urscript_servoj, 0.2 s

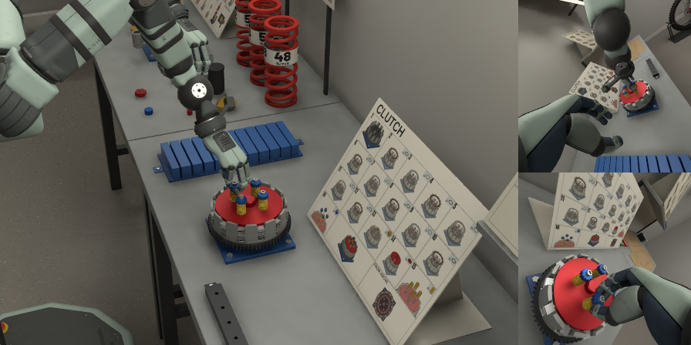R joints 128 -7 22 111 51 -10 73, 471 -216 120, 0 0 -100, 37 -93 0, 15, tips 11 26 104, 20 54 105, 5 53 104, -9 36 47. L joints 139 28 30 117 -6 -11 -54, 457 32 253, -5 -26 -97, -51 84 -20, 29, tips 13 -18 105, 20 -60 105, 5 -60 106, -8 -34 55. Torso joints 699. Base. Camera 95 -1469 1054, 27 78 -57, 94 -33 -1
servoj([2.2287, -0.1179, 0.3810, 1.9288, 0.8937, -0.1701, 1.2811]) # right
rq_move(208) # right
set_thumb([0.011, 0.026, 0.104]) # right
set_index([0.020, 0.054, 0.105]) # right
set_middle([0.005, 0.053, 0.104]) # right
set_ring([-0.009, 0.036, 0.047]) # right
servoj([2.4280, 0.4897, 0.5214, 2.0369, -0.1013, -0.1959, -0.9409]) # left
rq_move(163) # left
set_thumb([0.013, -0.018, 0.105]) # left
set_index([0.020, -0.060, 0.105]) # left
set_middle([0.005, -0.060, 0.106]) # left
set_ring([-0.008, -0.034, 0.055]) # left
set_torso([0.699])
set_base([0.000, 0.000, 0.0000])

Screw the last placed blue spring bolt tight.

servoj([2.1253, -0.1348, 0.3931, 1.6603, 1.0386, -0.5504, 1.5081]) # right
rq_move(254) # right
set_thumb([0.014, 0.040, 0.099]) # right
set_index([0.019, 0.049, 0.103]) # right
set_middle([0.005, 0.048, 0.102]) # right
servoj([2.4264, 0.4889, 0.5219, 2.0354, -0.1018, -0.1962, -0.9406]) # left
set_base([0.000, 0.000, 0.0005])
